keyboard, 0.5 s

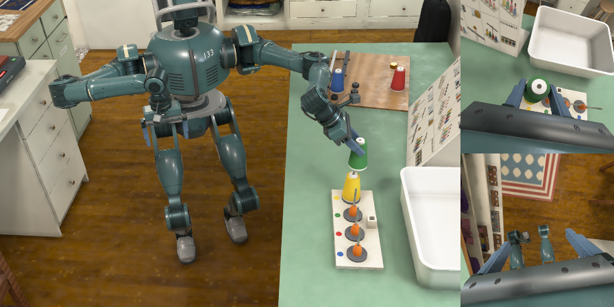R -267 958 1268, 0 100 0, -97 0 -23, 110. L 313 940 1155, 65 76 -7, -12 1 -99, 45. Base. Camera 1168, -4 63 77, 100 7 0

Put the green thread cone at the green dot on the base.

L> x5 B 71 -39 0.0
